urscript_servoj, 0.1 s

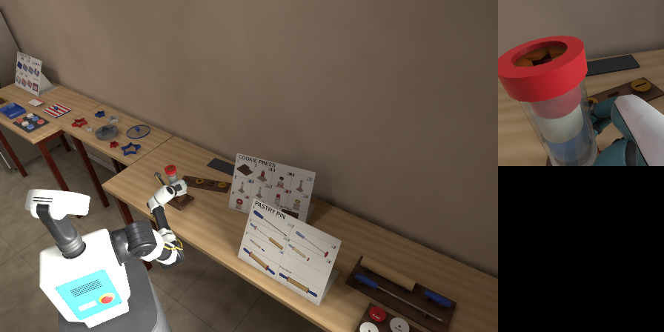R joints 18 14 84 -20 -56 100, 598 -406 102, 70 13 -70, 20 -98 1, 47, tips 15 16 124, 24 77 125, 6 78 125, -10 43 56, -22 42 51. Torso joints 441. Base. Camera -851 -253 1380, 71 -29 -64, -42 -91 -6
servoj([0.3174, 0.2489, 1.4675, -0.3558, -0.9829, 1.7454])
rq_move(131)
set_thumb([0.015, 0.016, 0.124])
set_index([0.024, 0.077, 0.125])
set_middle([0.006, 0.078, 0.125])
set_ring([-0.010, 0.043, 0.056])
set_little([-0.022, 0.042, 0.051])
set_torso([0.441])
set_base([0.000, 0.000, 0.0000])

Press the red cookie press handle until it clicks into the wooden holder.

servoj([0.3179, 0.2483, 1.4924, -0.3479, -1.0168, 1.7359])
rq_move(171)
set_thumb([0.019, 0.059, 0.110])
set_index([0.021, 0.055, 0.120])
set_middle([0.005, 0.056, 0.118])
set_little([-0.022, 0.042, 0.050])
set_base([0.000, 0.000, -0.0006])
